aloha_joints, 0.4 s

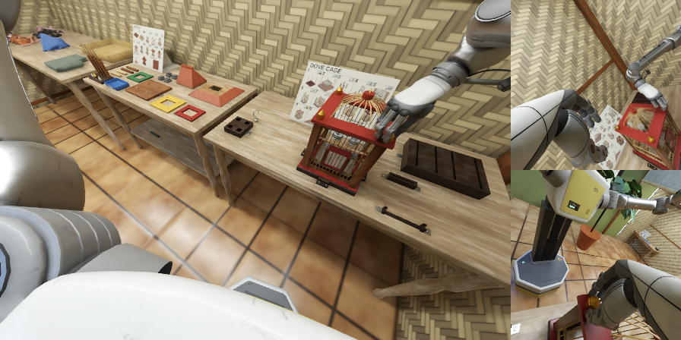R joints 97 63 -84 86 144 -85 -84, 612 -220 276, 0 1 -100, -56 83 0, 21, tips 15 32 135, 26 69 136, 7 69 135, -11 43 71. L joints 108 74 -63 101 113 -58 11, 635 149 581, 22 -26 -94, -60 72 -34, 42, tips 14 -22 134, 25 -80 135, 7 -80 135, -11 -80 131. Torso joints 670. Base. Camera 130 24 584, 61 20 -77, 31 -95 0
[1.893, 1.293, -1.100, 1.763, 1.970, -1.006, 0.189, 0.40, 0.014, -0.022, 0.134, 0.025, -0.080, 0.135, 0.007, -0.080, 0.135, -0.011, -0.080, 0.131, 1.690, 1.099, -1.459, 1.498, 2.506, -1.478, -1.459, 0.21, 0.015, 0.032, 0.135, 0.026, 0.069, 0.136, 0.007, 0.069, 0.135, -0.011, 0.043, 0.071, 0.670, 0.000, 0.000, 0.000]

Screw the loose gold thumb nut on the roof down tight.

[1.893, 1.292, -1.100, 1.762, 1.970, -1.007, 0.189, 0.40, 0.013, -0.022, 0.134, 0.025, -0.080, 0.135, 0.007, -0.080, 0.135, -0.011, -0.081, 0.131, 1.709, 1.128, -1.493, 1.532, 2.515, -1.406, -1.390, 0.02, 0.017, 0.052, 0.128, 0.024, 0.058, 0.133, 0.006, 0.060, 0.132, -0.011, 0.043, 0.068, 0.669, 0.000, 0.000, 0.000]
